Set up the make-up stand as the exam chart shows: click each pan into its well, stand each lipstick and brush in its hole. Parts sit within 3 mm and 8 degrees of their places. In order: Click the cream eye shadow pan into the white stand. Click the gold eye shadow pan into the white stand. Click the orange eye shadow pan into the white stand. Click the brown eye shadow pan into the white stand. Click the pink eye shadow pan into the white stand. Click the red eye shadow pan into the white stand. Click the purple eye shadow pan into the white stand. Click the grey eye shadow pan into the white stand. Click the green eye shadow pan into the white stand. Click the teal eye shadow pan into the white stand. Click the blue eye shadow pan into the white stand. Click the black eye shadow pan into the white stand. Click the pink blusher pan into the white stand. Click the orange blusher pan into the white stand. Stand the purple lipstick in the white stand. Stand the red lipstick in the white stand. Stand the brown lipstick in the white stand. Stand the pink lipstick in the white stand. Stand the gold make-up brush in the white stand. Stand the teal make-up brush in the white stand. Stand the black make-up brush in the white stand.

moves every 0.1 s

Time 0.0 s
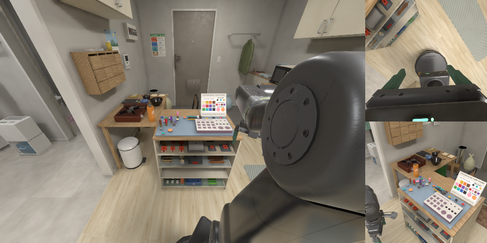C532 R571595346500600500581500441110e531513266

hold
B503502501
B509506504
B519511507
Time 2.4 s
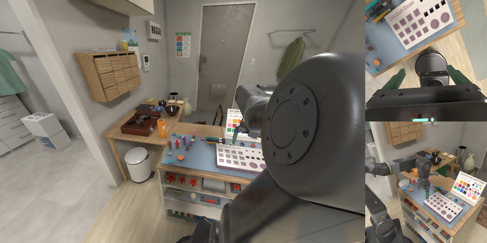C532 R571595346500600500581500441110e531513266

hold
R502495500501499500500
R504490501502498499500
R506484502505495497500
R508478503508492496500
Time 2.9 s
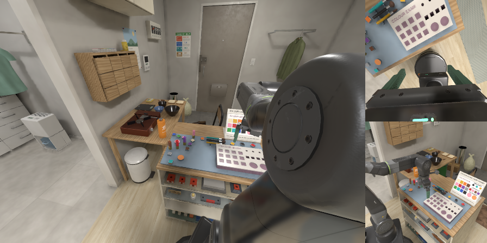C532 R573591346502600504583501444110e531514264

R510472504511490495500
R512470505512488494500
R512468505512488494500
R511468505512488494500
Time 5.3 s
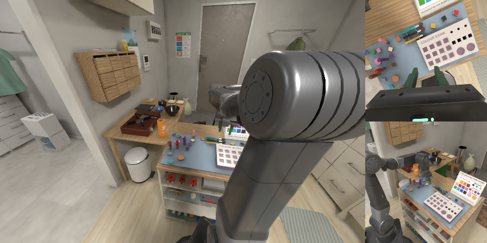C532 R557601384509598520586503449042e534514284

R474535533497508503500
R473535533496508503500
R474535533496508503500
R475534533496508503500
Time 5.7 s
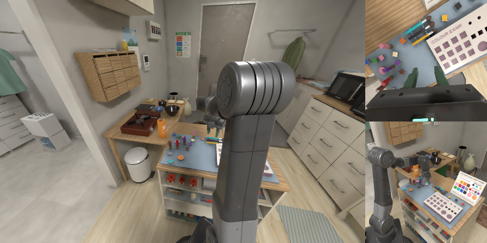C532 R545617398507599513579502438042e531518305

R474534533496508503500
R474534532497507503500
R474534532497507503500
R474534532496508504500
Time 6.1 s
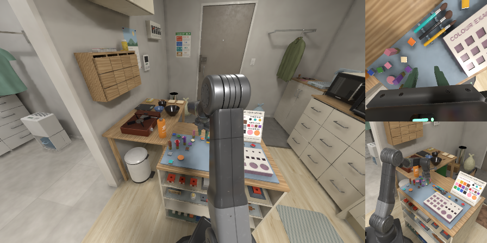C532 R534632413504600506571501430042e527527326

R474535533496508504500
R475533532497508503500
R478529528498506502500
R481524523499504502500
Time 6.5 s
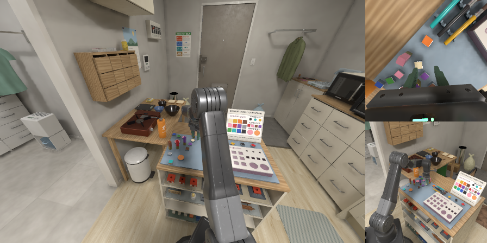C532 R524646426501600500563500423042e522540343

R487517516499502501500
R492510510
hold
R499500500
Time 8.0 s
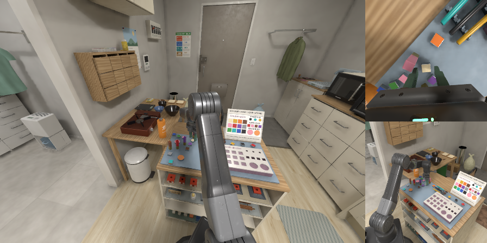C532 R521652429500600500562500422042e519546349

R500509499
R500506499
R500504499
R500501499
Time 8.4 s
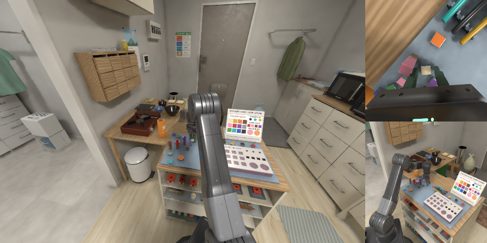C532 R521655429499600500562501421042e519547350

hold
R500499499500500500460
R500499499500500500460
R500499499500500500460
hold
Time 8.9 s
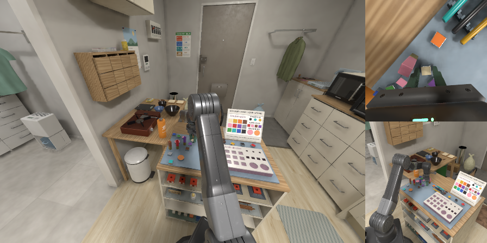C532 R521655429500600500562500421033e519548350

R501499499500500500474
hold
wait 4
R500494498
R502488497
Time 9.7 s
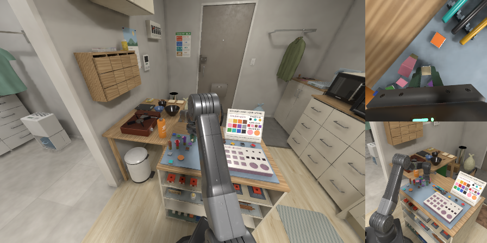C532 R521654429500600500562500421025e519547350

R511486491500497500500
R521487484500492500500
R530487478500487500500
R535488474500484500500
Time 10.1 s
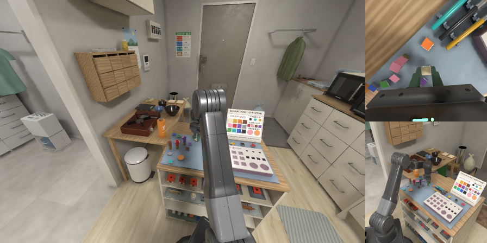C532 R529649424499600500570501429025e524541345

R538490472500482500500
R539491471500481499500
R539491471500481499500
R539491471500481500500
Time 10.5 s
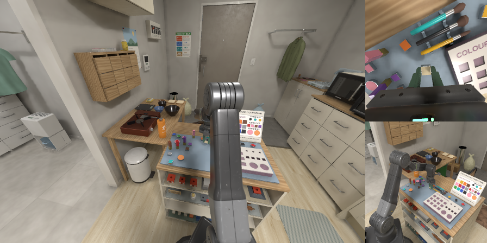C532 R545645412500600501587501451025e531534336

R538492471499482500500
R537493473499483499500
R532495476500485499500
R526497480500489500500
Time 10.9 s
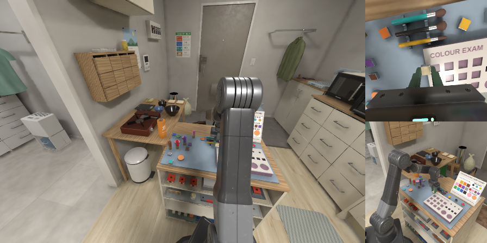C532 R560643401500600500597500474025e538529329

R516502487500494500500
R508505494
R503504498
hold
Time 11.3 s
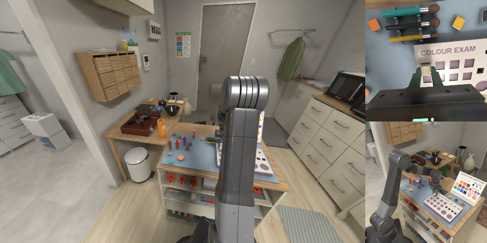C532 R565644397500600500598500479025e540529328

hold
hold
R499502499
R499506499
R499508499
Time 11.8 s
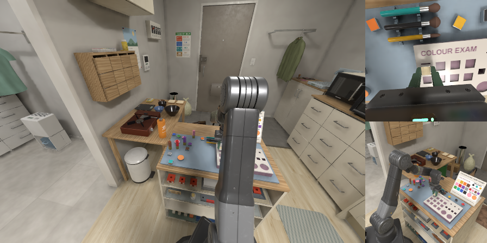C532 R565646397500600500598500479025e540529329

R500507498
R500507498
R500507499
R500507499
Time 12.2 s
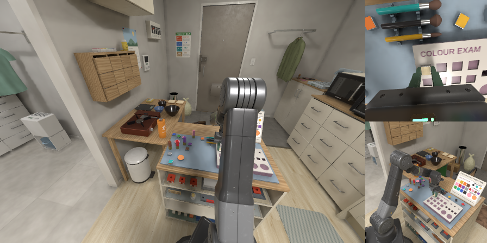C532 R565648397500600500598500479025e541530331

R500509499
R500509499
R500509499
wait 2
R500503499
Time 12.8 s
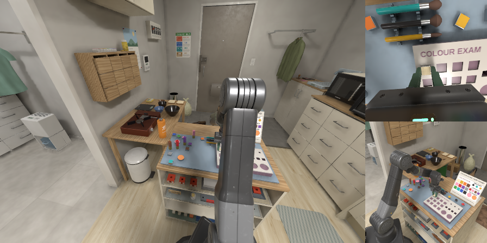C532 R565648398500600500598500479025e541530331

R500497499
R500496498
hold
hold
hold
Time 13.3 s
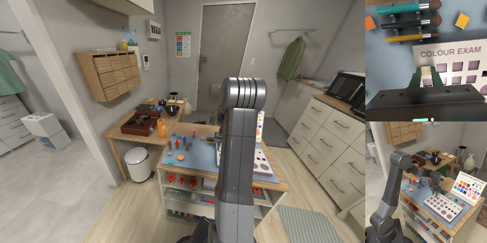C532 R565648397500600500598500479025e540530330

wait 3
R500497499
hold
hold
R500497499500500500510
R500497499500500500506
hold
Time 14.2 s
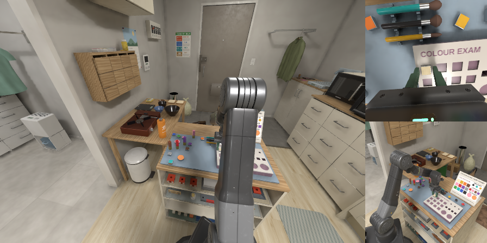C532 R565648397500600500598500480035e540530330

hold
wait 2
R500500498
hold
hold
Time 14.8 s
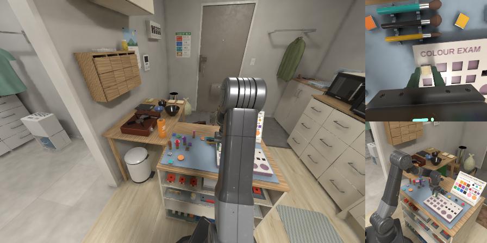C532 R565648397500600500598500479031e540530330

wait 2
R500494499
R501489500
R507488504500502500500
R514490509500505500500
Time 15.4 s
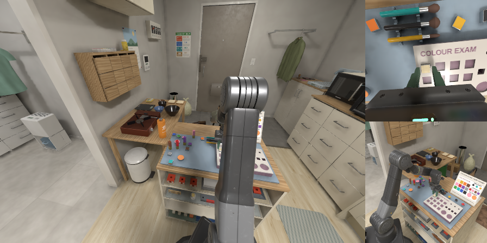C532 R566645398500600500598500478031e541529329

R522494516500510500500
R528499521500514500511
R532502524500517500500
R533504524500518500500
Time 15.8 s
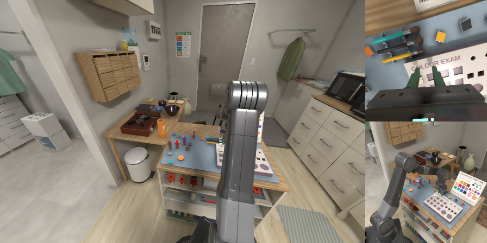C532 R577644407500600500592500460041e546534336

R533505524500518499500
R532506523501517499500
R527506519501513500500
R521506515501510500500
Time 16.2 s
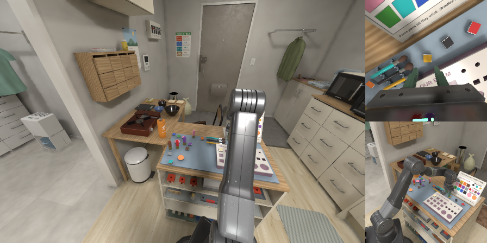C532 R590647416500600500579500439042e553543344

R512507509
R505507503500502500500
R501504500
hold
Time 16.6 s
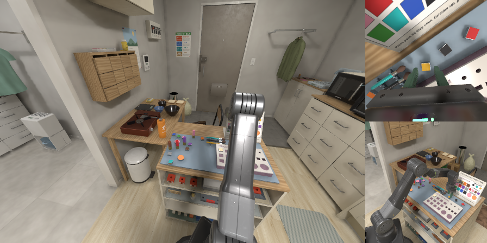C532 R594649419500600500576500435042e556546347

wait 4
R500499500
hold
hold
hold
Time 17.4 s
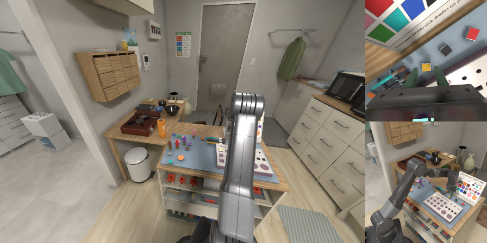C532 R594649419500600500576500435042e556546347

R499504498
R499509498
R500511499
R500509499
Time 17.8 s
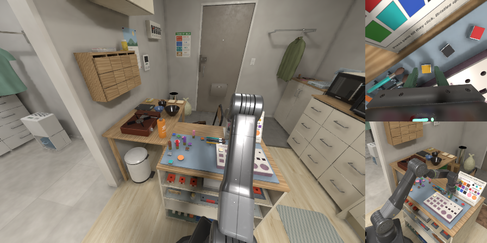C532 R594653419500600500576500435042e556548348

R500506499
R500503499
R500501499
hold
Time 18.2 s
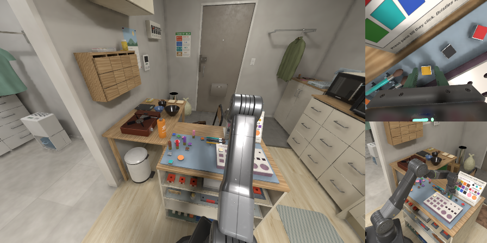C532 R594655419500600500576500435042e556548349

R500500499500500499460
R500500499500500499460
R500499499500500500460
hold
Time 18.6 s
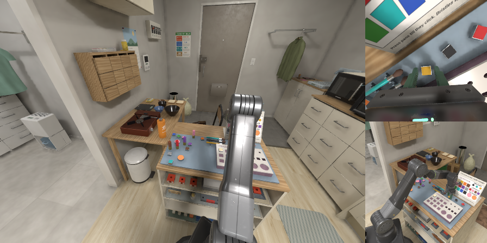C532 R594655419500600500576500435042e556548349

hold
R500499499501500500473
hold
R500499498500500500500
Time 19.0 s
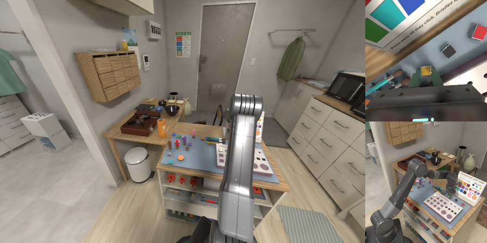C532 R594655419500600500576500435025e556548349

hold
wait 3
R500494499
R499489499
R497481496500497500500
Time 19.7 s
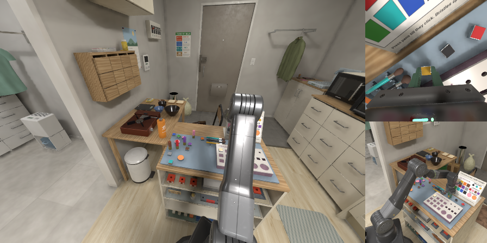C532 R594654419500600500576500435025e556547348

R494476491500493500500
R488475483500488500500
R482478476500485500500
R478483471500483500500
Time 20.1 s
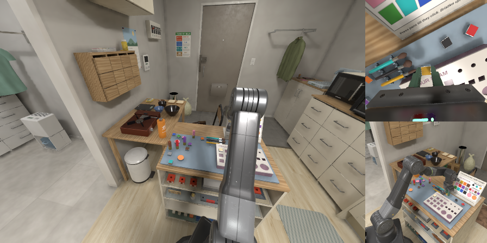C532 R589643413500600500586500448025e552539340

R476488468500483500500
R476493468500483500500
R478496470499485501500
R482501476499488501500
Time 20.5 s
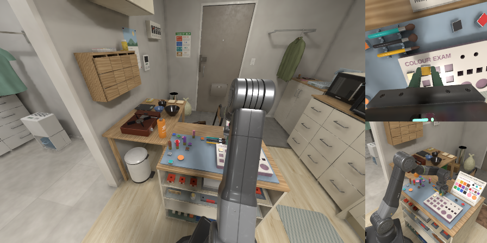C532 R579640400500600500596500471025e546530329

R487506483500491500500
R493509490500495500500
R497509495500498500500
R499506498
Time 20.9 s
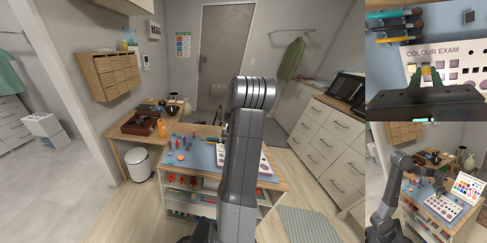C532 R575644395500600500598500479025e545529328

hold
hold
hold
R501502499
R501506499
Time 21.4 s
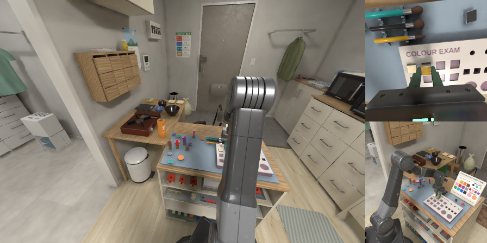C532 R575645395500600500598500479025e545529328

R500508499
R500508499
R500507499
R500507499
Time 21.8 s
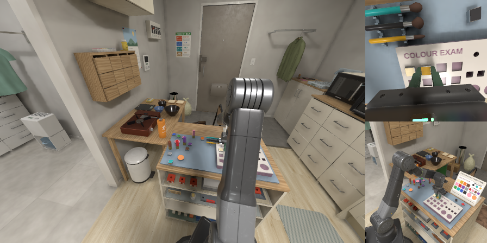C532 R575648395500600500598500479025e545530330

R500507499
R500509499
R500510499
R500509499
hold
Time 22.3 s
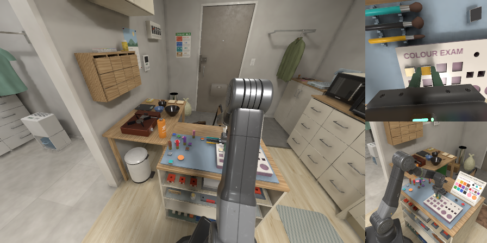C532 R575648396500600500598500480025e545531331

hold
R500503499
R500497499
R500496499
hold
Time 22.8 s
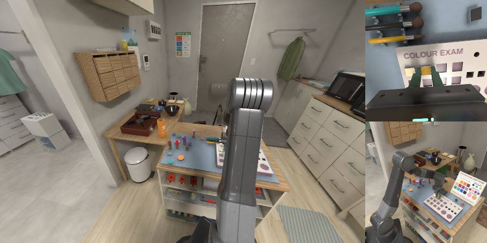C532 R575648395500600500598500479025e545531330

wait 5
R500497499
hold
hold
R500497499500500500510
R500497499500500500506
hold
hold
hold
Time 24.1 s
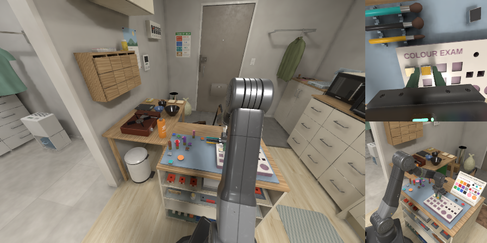C532 R575648395500600500598500480031e545530330

hold
hold
hold
hold
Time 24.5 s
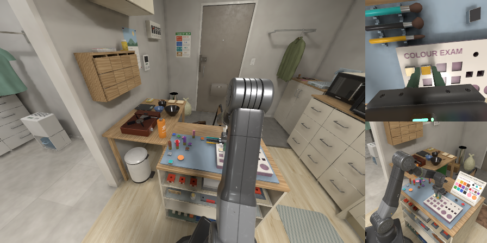C532 R575648395500600500598500479031e545530330

R499494499
R498489501
R491488509501499500500
R482491519500497500500
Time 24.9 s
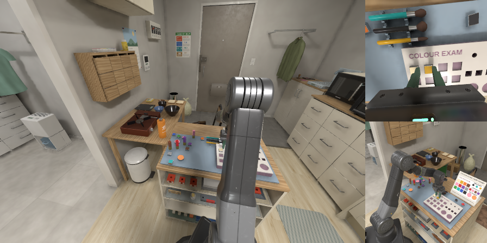C532 R572644398500600501598500481031e544530329

R472495529500496500500
R466499537500494500503
R463502541500493500500
R462504541500493501500
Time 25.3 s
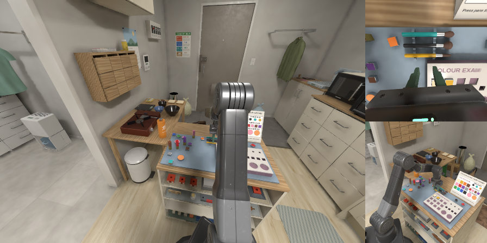C532 R560644412501600500599499488034e538535338

R462505541501494501500
R463505540501494500500
R468505534500494500500
R475506527500495500500
